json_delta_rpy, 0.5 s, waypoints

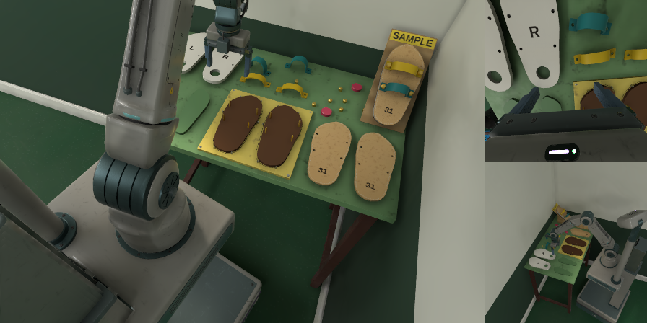R 551 156 75, -1 0 -100, 22 -98 0, 108. Base. Camera -94 -294 700, 50 29 -82, 55 -84 3

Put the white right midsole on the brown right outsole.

{"arm": {"position": {"x": 73.6, "y": 69.1, "z": -23.9}, "rotation": {"roll": 0.2, "pitch": -0.4, "yaw": -0.4}}, "base": {"forward": 0.0, "left": 0.0, "turn_left": 0.1}}
